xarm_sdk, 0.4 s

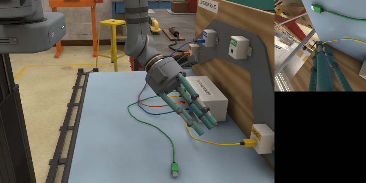R 593 -270 97, 57 -62 -53, -37 39 -85, 32. Base. Camera 414 -881 460, 1 91 -40, 100 -1 0
arm.set_servo_cartesian([592.9, -269.7, 97.3, -122.3, -0.3, -137.3])
arm.set_gripper_position(212)
base.move(0.0, 0.0, 0.0)

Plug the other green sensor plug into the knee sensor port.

arm.set_servo_cartesian([559.4, -267.0, 83.4, -121.9, -0.6, -155.8])
